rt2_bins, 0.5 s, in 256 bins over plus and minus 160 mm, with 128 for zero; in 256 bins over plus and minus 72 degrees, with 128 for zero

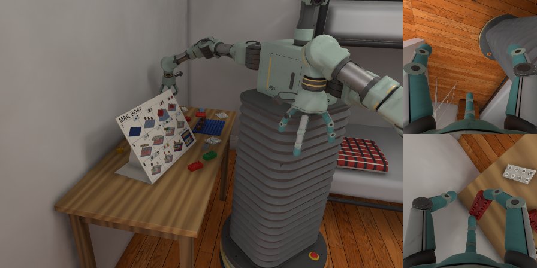R 146 -897 117, -23 -45 -87, 40 77 -50, 63, tips 0 -36 146, 34 17 147, -35 26 147. L 300 285 340, 0 0 -100, 0 -100 0, 142, tips 0 82 147, 71 -41 147, -71 -41 147. Base. Camera 940 750 714, -48 -76 -44, -85 53 2

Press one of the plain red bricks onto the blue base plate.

0 128 128 128 128 128 128 172 128 128 128 126 128 128 129 122 127 127 128 129 128 128 128 0 128 128 128 128 128 128 128 128 128 128 128 128
